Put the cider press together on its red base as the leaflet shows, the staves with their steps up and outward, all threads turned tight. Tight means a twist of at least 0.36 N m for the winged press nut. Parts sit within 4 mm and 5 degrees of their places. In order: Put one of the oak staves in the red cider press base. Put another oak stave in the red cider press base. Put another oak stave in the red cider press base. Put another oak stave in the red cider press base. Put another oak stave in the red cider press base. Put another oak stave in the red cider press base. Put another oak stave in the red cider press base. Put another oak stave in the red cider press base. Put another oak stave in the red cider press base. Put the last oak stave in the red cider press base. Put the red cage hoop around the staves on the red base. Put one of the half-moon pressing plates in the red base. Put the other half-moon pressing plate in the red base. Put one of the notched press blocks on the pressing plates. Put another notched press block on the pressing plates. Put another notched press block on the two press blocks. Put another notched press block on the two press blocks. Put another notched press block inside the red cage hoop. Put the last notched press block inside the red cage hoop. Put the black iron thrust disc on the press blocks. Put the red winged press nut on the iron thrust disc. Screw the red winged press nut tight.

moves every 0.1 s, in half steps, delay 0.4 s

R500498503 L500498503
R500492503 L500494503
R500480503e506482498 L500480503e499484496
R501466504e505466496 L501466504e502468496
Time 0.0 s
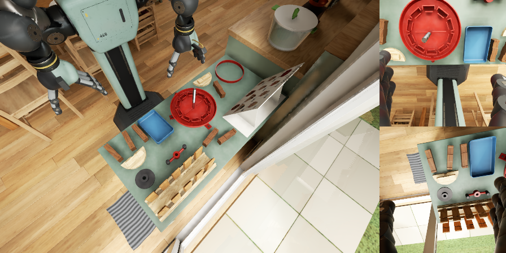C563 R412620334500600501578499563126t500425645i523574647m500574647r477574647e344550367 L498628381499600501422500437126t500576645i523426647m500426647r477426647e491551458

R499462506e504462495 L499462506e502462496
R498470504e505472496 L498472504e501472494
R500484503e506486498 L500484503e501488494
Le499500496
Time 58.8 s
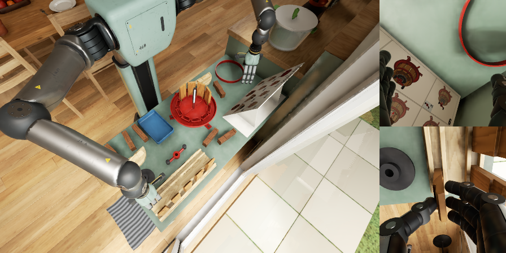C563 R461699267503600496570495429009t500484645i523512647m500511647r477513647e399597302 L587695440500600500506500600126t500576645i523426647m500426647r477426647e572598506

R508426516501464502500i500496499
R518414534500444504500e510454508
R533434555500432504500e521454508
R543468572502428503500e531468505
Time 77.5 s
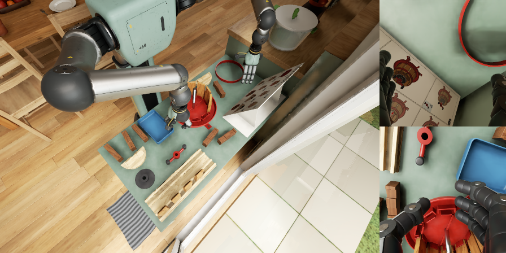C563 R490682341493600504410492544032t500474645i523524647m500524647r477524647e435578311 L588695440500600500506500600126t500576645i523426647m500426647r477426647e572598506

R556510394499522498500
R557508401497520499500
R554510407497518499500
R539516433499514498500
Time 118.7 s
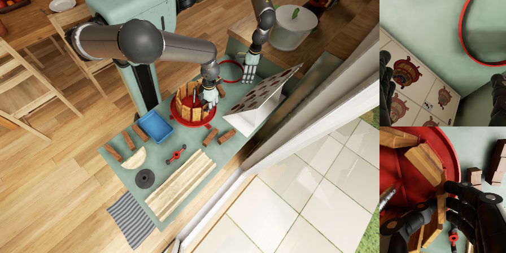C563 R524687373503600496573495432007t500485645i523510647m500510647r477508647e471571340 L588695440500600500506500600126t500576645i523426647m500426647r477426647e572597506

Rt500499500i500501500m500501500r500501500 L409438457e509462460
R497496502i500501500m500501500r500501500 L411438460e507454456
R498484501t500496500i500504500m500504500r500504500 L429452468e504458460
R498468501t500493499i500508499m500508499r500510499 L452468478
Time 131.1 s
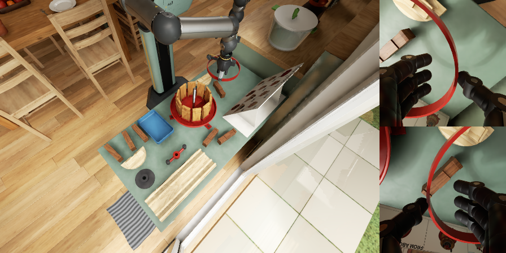C563 R547690428504599512529487595033t500472646i523523647m500523647r477523646e478597394 L558690466496599488529513595032t500528646i523477646m500477646r477477646e602592531

R425426433502520501500e410450499 L440422404497520500500t500483494
R422438431503520500500t500518494e409468501 L437436402497522500500t500482494e427452424
R419454425501520498500t500518494e409472504 L434450392497524500500e412454421
R415472423500522500500e415484506 L432468388497524500500e407474417
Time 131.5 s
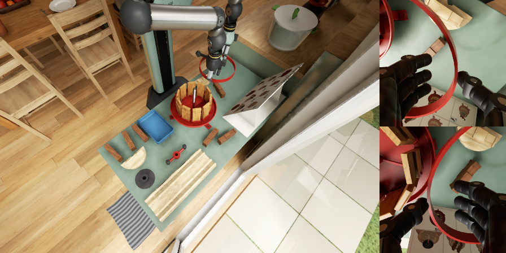C563 R531673412506599512542487590033t500473645i523523647m500523647r477523646e457582388 L548673448494599489542512590032t500527646i523477646m500477646r477477646e593581515

R417494424500522500500t500518494e423508502 L431492390496524502500t500482494e405500413
R423516429500522500500t500519494e432526496 L433514394496524502500e406520416
R435544440500518500500e449536494 L442544408496520502500e419546421
R454564458500514500500e468548489 L455564430496516502500t500481493
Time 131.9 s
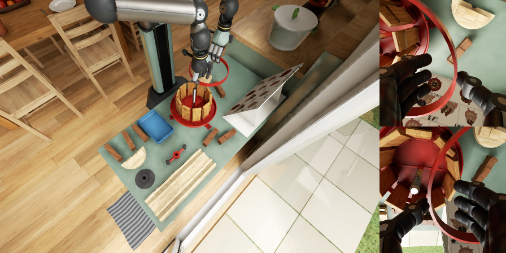C563 R513661394508599511556487582032t500474645i523523647m500523647r477523646e435574388 L536660428493599490556512582031t500526645i523477646m500477646r477477646e577571498

R481562483t500519493e488542489 L473562462
R499546504e503524492 L487546488
R509520514t500519493 L490522500
R509502514
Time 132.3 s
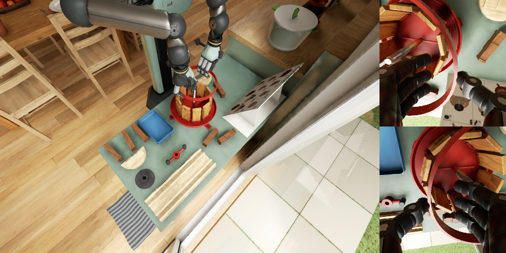C563 R496665377509599510569487571031t500474645i523523647m500523647r477523646e419579387 L524664406491599492569512572031t500526645i523477646m500477646r477477646e559575481

hold
Rt500519493
Lt500481493
Lt500481494
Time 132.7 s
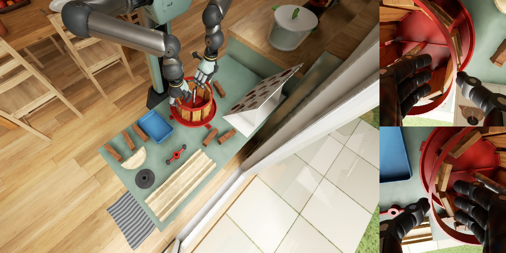C563 R492677374508599509571488569031t500475645i523523647m500523647r477523646e417585386 L522676402491599491571513569030t500525645i523477646m500477646r477477646e556582476

hold
hold
Rt500519493 L490494497
hold
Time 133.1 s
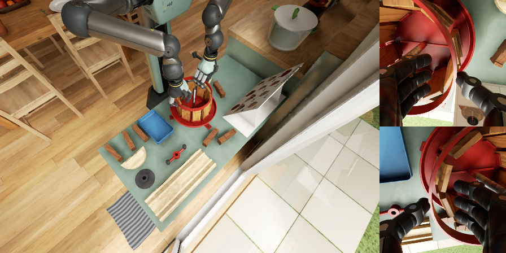C563 R492677374509599509571488569030t500475645i523523647m500523647r477523646e417585386 L521675402491599491571513569030t500525645i523477646m500477646r477477646e555582476

R513494512t500520493 L491496498
R515494517500500500500 L495498504496502502500
R518494519 L496500505495502504500
R517494521497498500500 L496500505t500480493
R515498519 L495502504496500505500
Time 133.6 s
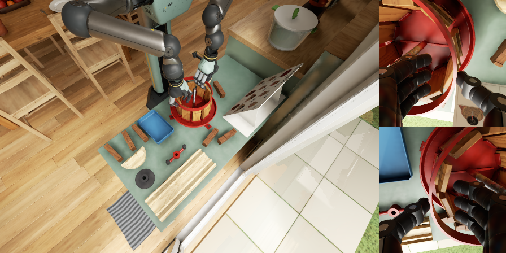C563 R492677374508599509571488569030t500475645i523523647m500523647r477523646e417585386 L522675402491599491571513569030t500525645i523477646m500477646r477477646e555582476

R513500515498498499500 L493502502
R513502512 L491502498495502504500
R510504513 L490504497
R509506512 L490506497
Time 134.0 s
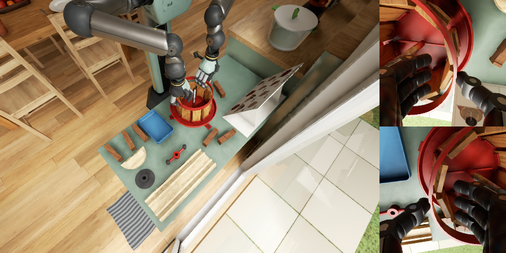C563 R493677375507599508572490569030t500475645i523523647m500523647r477523646e419585386 L523677403490599490571514569030t500525645i523477646m500477646r477477646e558583477

R509506512 L488506496
R510504510 L488506496
R510504510 L490504497
R512506511 L490504497t500480493
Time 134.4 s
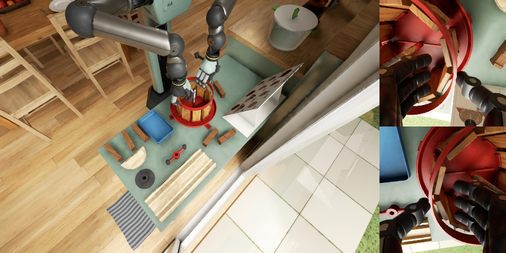C563 R494679376506600507572491569030t500475645i523523647m500523647r477523646e420585385 L524679404489599488571516569030t500525645i523477646m500477646r477477646e561584478

R512506511 L489504494
R510504510 L489506494
R509504512 L488506496
R509504512 L487504498
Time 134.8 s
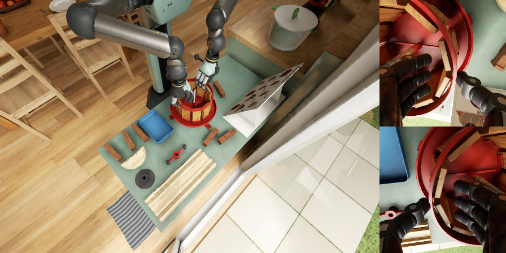C563 R494681376506600507572491569030t500475645i523523647m500523647r477523646e420586385 L523681404489599489571516569030t500525645i523477646m500477646r477477646e561586478

R509506512 L488504496t500479493
R510506510 L488504496
R510504510 L488504496
R512500511 L486502495
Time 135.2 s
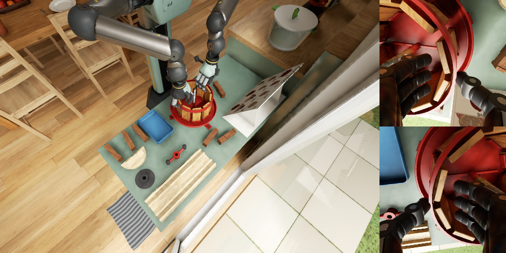C563 R494684376507600507572491569030t500475645i523523647m500523647r477523646e420587385 L524684404489599489571516569030t500525645i523477646m500477646r477477646e561588477

hold
Lt500481493
hold
Rt500519494i500501500m500501500r500501500 Li500499500m500499500r500499500
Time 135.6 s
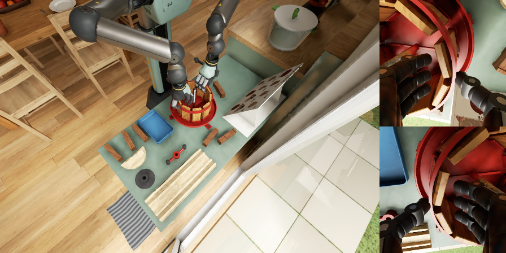C563 R494686376506600507572491569030t500475645i523523647m500523647r477523646e421588384 L524686404489599489571516569029t500524645i523477646m500477646r477477646e561589477

R508496509t500515494i500504500m500504500r500504500 L491494498t500485494i500496500m500495500r500495500
R504496505t500514495i500505500m500505500r500505500 L493494502t500487495i500495500
R500494503t500513495 L496496505t500488495
R497494500t500511496 L500496507499500502500t500490496
Rt500509496 L502494507t500492496
Rt500506497 L499494504t500495497
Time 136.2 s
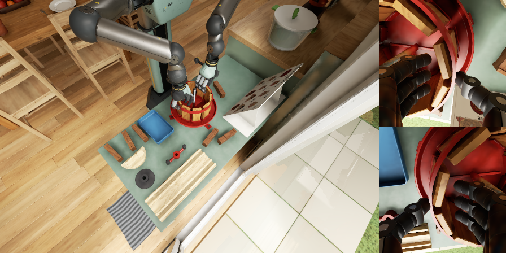C563 R494686376507600507572491569031t500475645i523524647m500524647r477524646e421588384 L524686404489599488571516569030t500524645i523476646m500476646r477476646e561589477

R502494504t500503498 Lt500498499
Rt500501499 Lt500500499
Rt500499500 Lt500501500
Rt500498501 Lt500502501
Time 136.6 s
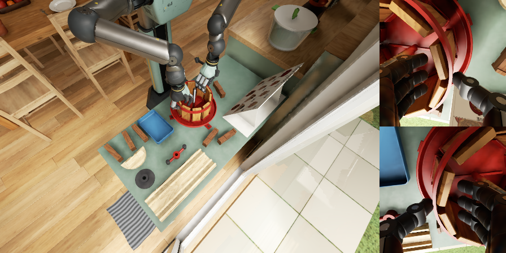C563 R493686375507599507571490569030t500480643i523528647m500528647r477528646e419589384 L524687405488599488571517569030t500520643i523472647m500473646r477473646e563589478

R501482506t500497501 L500478503t500503501
R499462504t500496501 L502454504t500503501
R489448494t500495501e494474508 L512426517t500504501
R475442481t500494501e483476509 L527408531t500505501
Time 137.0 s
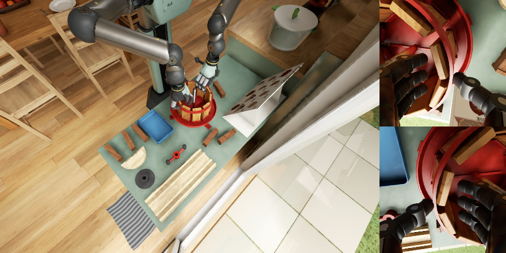C563 R493686375507599507571490569031t500479643i523528647m500528647r477528646e419589384 L524686405488599488571517568032t500522643i523472647m500473646r477473646e563589478

R468454473 L533416535t500504501
R468478473t500497501 L529442532
R477494480 L521468521
R493498492 L508488509
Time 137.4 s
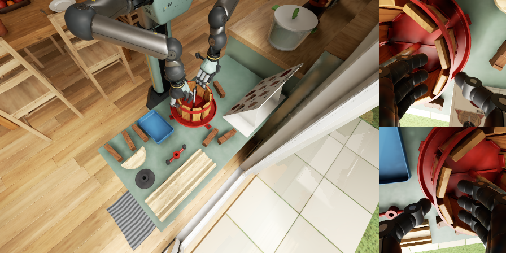C563 R492679374508599507571489570035t500475644i523528647m500528647r477528646e418586385 L525677406488599488571517568035t500525644i523472647m500473646r477473646e564584480

hold
hold
R499496504
hold
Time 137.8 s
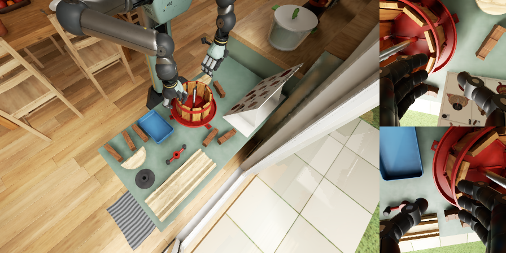C563 R486673368508599507571489569040t500471645i523528647m500528647r477528646e412585387 L531664412488598487571517568039t500529645i523472647m500473646r477473646e570576488

hold
R502496504 L502500504
hold
L501498506
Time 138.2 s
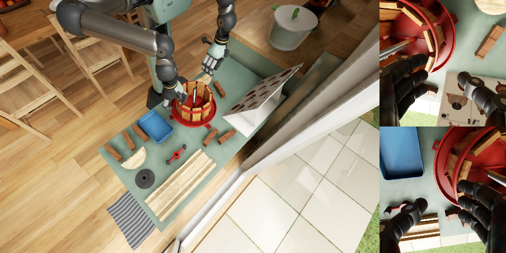C563 R486673368507599507571490569040t500470645i523528647m500528647r477528646e413585387 L531664412488599488571517568039t500529645i523472647m500473646r477473646e570576488

hold
hold
hold
B500496500
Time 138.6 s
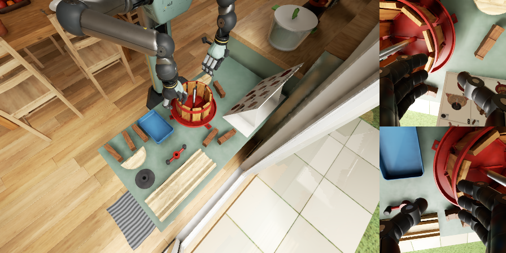C563 R486673368507599507571490569040t500470645i523528647m500528647r477528646e413585387 L532664412488599488571517568039t500529645i523472647m500473646r477473646e570576488

B499491500
B498485500
B497480500
R496498502 B497474500
B496469500
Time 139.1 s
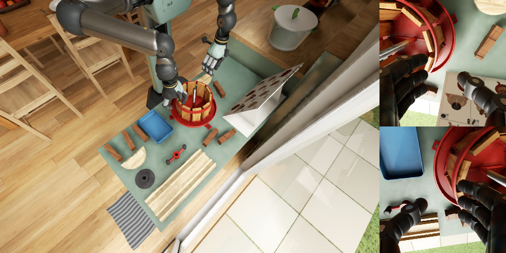C563 R486673368507599507571490569040t500470645i523528647m500528647r477528646e412585386 L531664412488599488571517568039t500529645i523472647m500473646r477473646e570576488

B495463500
B495459500
B495456499
B494451499
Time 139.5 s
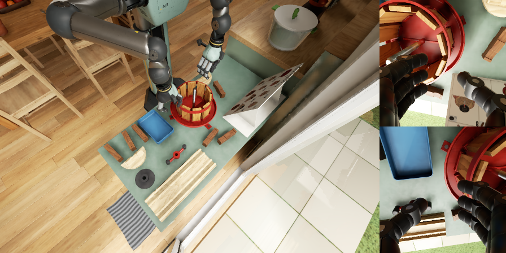C563 R479673363507599507571490569040t500470645i523528647m500528647r477528646e405585381 L524664407488599488571517568039t500529645i523472647m500473646r477473646e563576483

B493448500
B493445500
B492442499
B492440499
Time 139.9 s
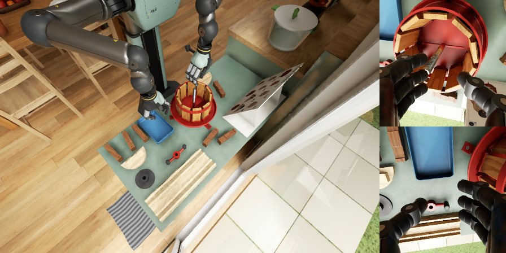C563 R465673352507599507571490569040t500470645i523528647m500528647r477528646e391585371 L510664396488599488571517568039t500529645i523472647m500473646r477473646e549576472

B492438500
B492437500
B492434500
B492434500
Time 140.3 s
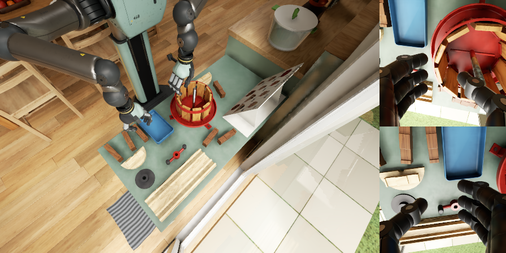C563 R445673337507599507571490569040t500470645i523528647m500528647r477528646e371585356 L490664381488599488571517568039t500529645i523472647m500473646r477473646e529576457

B492434500
B492436499
B491436499
B492438500
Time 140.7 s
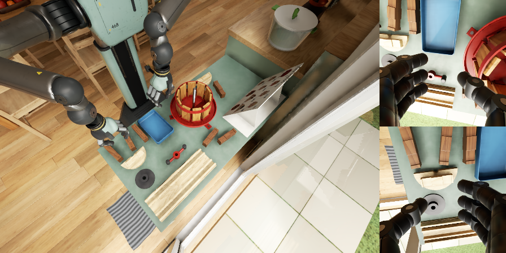C563 R422673320507599507571490569040t500470645i523528647m500528647r477528646e349585339 L468664364488599488571517568039t500529645i523472647m500473646r477473646e507576440

B492440500
B493443500
B493445499
B494448499
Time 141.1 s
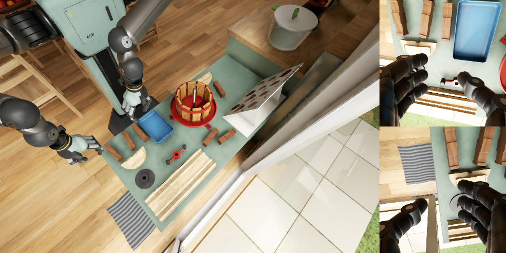C563 R399673303508599507572489569040t500470645i523528647m500528647r477528646e326585322 L445664347488599488571517568039t500529645i523472647m500473646r477473646e484576423

B494452500
B494456500
B495461500
B496466500
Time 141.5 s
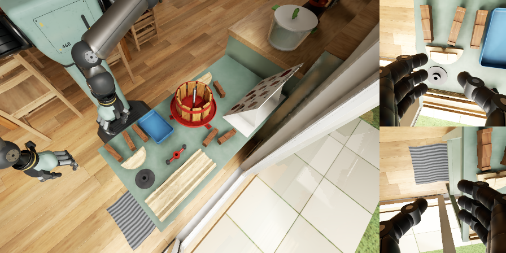C563 R376673286508599507572490569040t500470645i523528647m500528647r477528646e301584303 L422664329488599488571517568039t500529645i523472647m500473646r477473646e459576404

B496471500
B497476500
B498481500
B498487500
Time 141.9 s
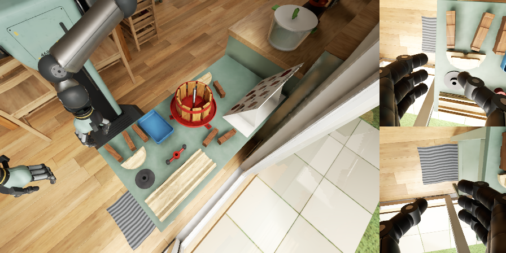C563 R362673275508599507572489569040t500470645i523528647m500528647r477528646e289584295 L408664319488599488571517568039t500529645i523472647m500473646r477473646e447576395

B499493500
hold
hold
hold
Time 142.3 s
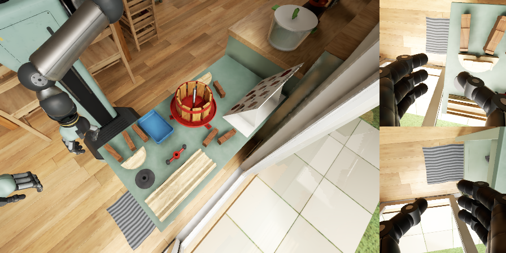C563 R353673269508599507572489569040t500470645i523528647m500528647r477528646e281584288 L399664313488599488571517568039t500529645i523472647m500473646r477473646e439576389

hold
hold
R499500502 L499502502
R500512503e506514499 L502512504e498516499
